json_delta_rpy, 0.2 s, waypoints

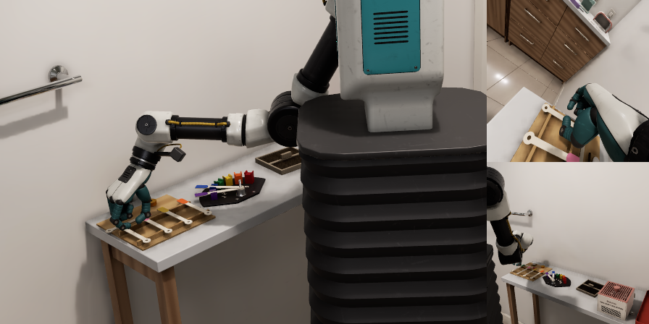R 540 -192 39, 0 0 -100, 70 72 0, 5, tips 18 32 106, 18 62 108, 7 43 74, -10 40 66, -21 39 60. Base. Camera 81 1389 840, 12 -92 -38, -99 -9 -9

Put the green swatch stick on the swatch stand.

{"arm": {"position": {"x": 0.2, "y": -0.4, "z": -1.5}, "rotation": {"roll": 0.0, "pitch": -0.1, "yaw": 0.1}, "thumb": {"thumb_x": 0.0, "thumb_y": -0.8, "thumb_z": 0.6}, "index": {"index_x": 0.5, "index_y": -0.1, "index_z": -0.1}, "middle": {"middle_x": 0.0, "middle_y": 0.1, "middle_z": -0.2}, "ring": {"ring_x": 0.0, "ring_y": 0.1, "ring_z": -0.4}, "little": {"little_x": 0.3, "little_y": -0.1, "little_z": 0.0}}}
